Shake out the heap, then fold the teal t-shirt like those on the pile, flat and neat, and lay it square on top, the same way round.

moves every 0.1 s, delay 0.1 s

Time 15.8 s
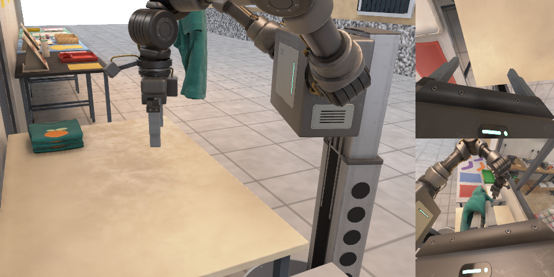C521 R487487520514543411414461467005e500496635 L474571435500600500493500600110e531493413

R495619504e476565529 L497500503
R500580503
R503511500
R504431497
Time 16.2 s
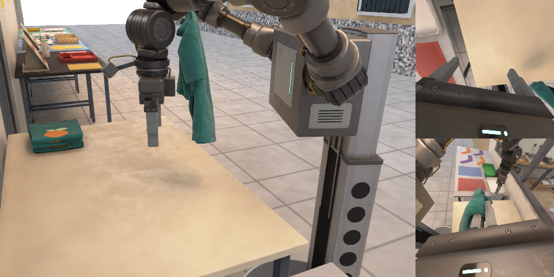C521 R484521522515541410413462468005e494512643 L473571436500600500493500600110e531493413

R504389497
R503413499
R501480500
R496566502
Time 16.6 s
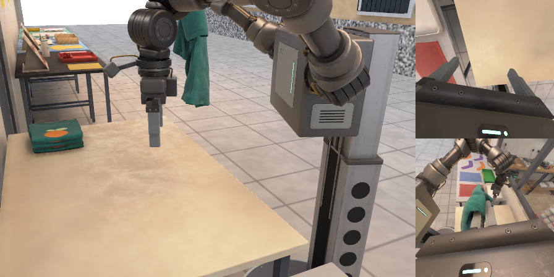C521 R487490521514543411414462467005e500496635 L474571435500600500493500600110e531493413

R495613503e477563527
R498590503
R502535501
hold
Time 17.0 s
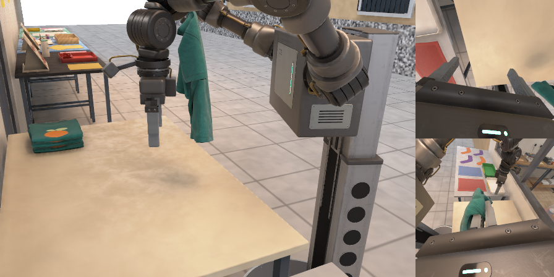C521 R484522522515541410413462468005e493514643 L473572436500600500493500600110e531493413

hold
hold
hold
hold
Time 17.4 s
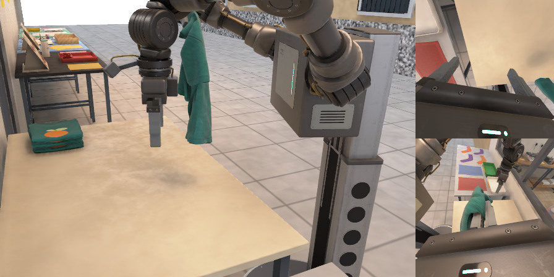C521 R486522521514543411413462468005e493513643 L474571435500600500493500600110e531493413

hold
hold
hold
hold
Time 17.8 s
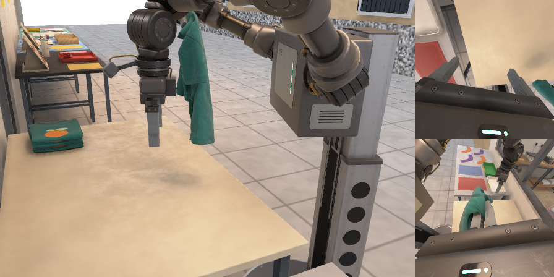C521 R486522521515542411413462468005e493513643 L474571435500600500493500600110e531493413

R499500501
hold
hold
hold
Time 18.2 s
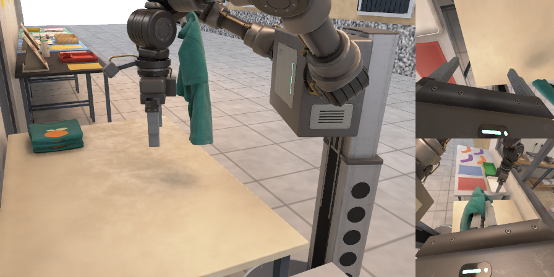C521 R486522521515542411413462468005e493513643 L473571436500600500493500600110e531493413

hold
hold
hold
hold
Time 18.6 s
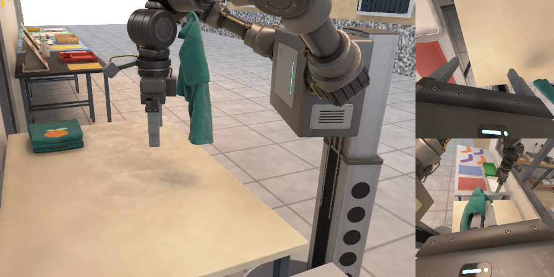C521 R486522521515542411413462468005e493513643 L473571436500600500493500600110e531493413

hold
hold
hold
hold
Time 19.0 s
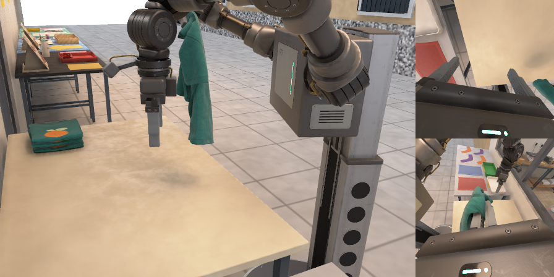C521 R486522521515542411413462468005e493513643 L474571436500600500493500600110e531493413

hold
hold
hold
hold
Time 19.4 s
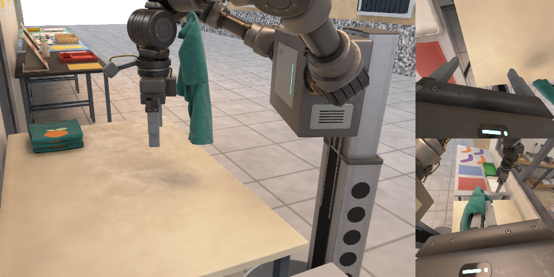C521 R486522521515542411413462468005e493513643 L474571436500600500493500600110e531493413

hold
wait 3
L502492506503506504500e510494496
L503484512506511507500e521490492
L504479515508514509500e525492488
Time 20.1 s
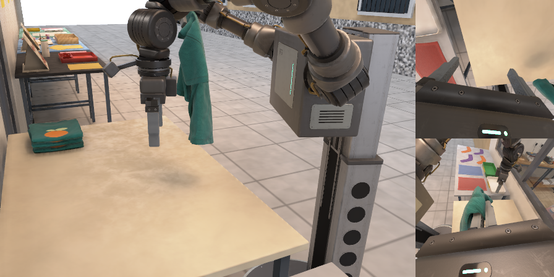C521 R485522521515542411413462468005e493513643 L474570437497600502498497600110e535491411

L505479515508514509500
L504480515508514509500
L503480515508515509500
L503480515508515508500
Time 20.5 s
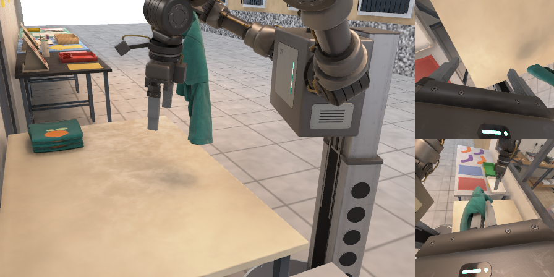C521 R486522521515542411413462468005e493513643 L475561443486598515519488597110e544491406

L504479515508514508500
L505480516508514509500
L505480515508514509500
L504480515508514509500
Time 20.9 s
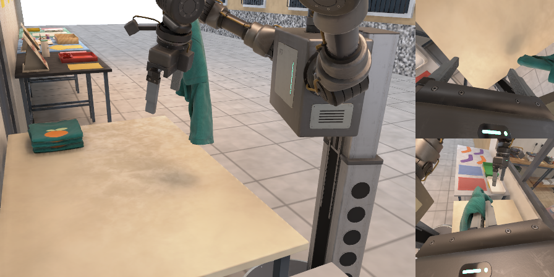C521 R486522521515542411413462468005e493513643 L477553449479593529540481590110e550493401

L504479515508514509500
L505479516507514508500
L505479516508514508500
L505479516508514508500
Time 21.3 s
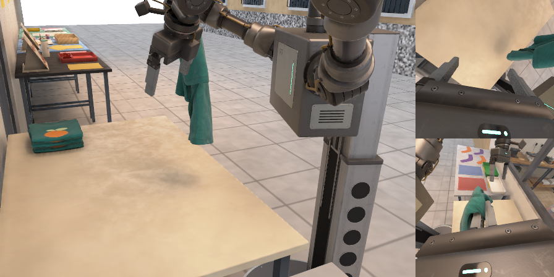C521 R486522521515542411413462468005e493513643 L479545456475587543559479578110e555495398

L505479515508514509500
L506479514508515509500
L506479515508515509500
L506478515508514509500
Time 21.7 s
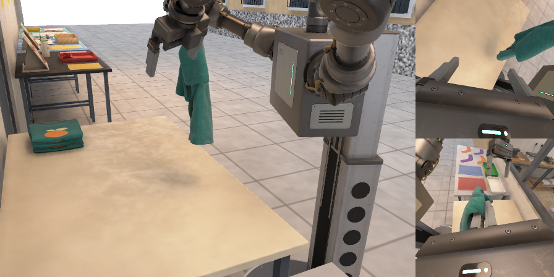C521 R486522521515542411413462468005e493513643 L481536462475578557576479561110e557499395

L506479515508514508500
L506479515508514508500
L506479515508514509500
L507478515508514509500
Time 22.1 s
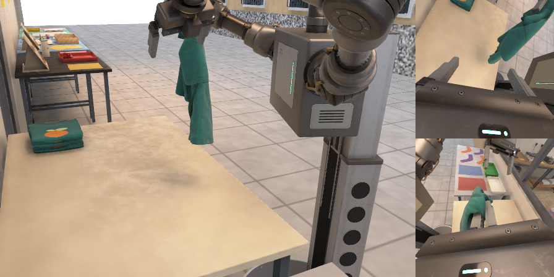C521 R486522521515542411413462468005e493513643 L483528468479568570589484543110e558501393

L507479514508514508500
L507479514508514508500e493509497
L507479515508514509500
L507479514508514509500
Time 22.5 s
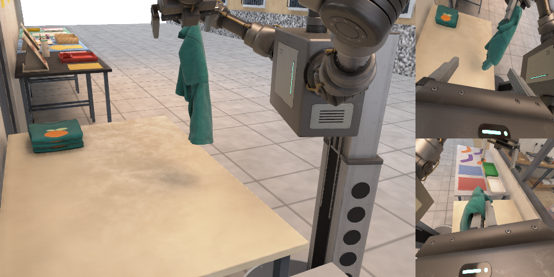C521 R486522521514542411413462468005e493513643 L486519474486558580597492523110e555504392

L507480513508514508500
L505487508505509505500
L502495504502503502500
hold
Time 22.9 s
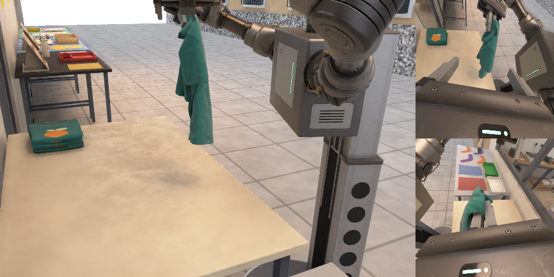C521 R486522521515542411413462468005e493513643 L488512478494550586600500507110e553505392

hold
hold
L503508515500500500490
L506515529500500500480
